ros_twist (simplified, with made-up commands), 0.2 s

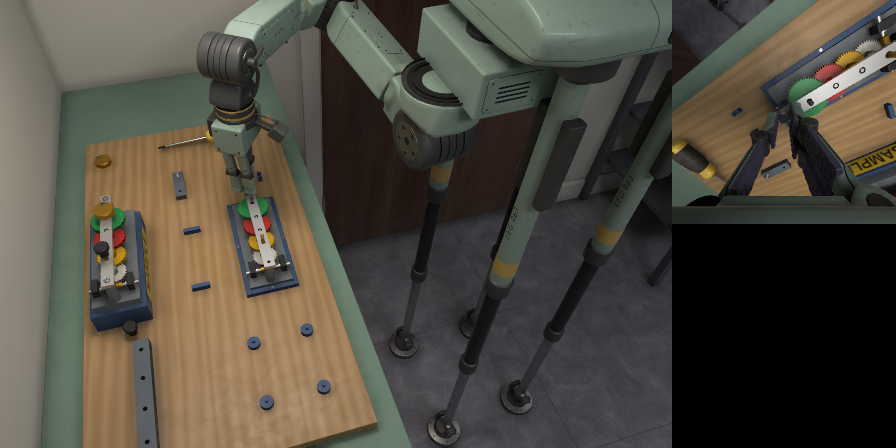R 545 -83 97, 0 0 -100, 58 82 0, 14. Base. Camera 634 658 791, -22 -63 -74, -95 33 1

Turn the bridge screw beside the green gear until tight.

twist: {linear: {x: 0.015, y: 0.007, z: -0.005}, angular: {x: -0.02, y: 0.01, z: 2.20}}
gripper: {position: 0.014}
cmd_vel: {linear: {x: 0.000, y: 0.000}, angular: {z: 0.00}}
